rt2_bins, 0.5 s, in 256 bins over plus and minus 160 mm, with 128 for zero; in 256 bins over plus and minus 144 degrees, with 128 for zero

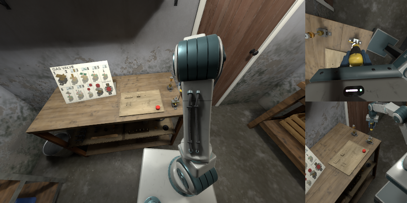R 552 -14 219, 0 1 -100, -86 -51 0, 32. Camera -1 155 691, 64 5 -77, 7 -100 0

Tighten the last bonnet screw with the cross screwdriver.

0 131 129 129 128 128 83 201
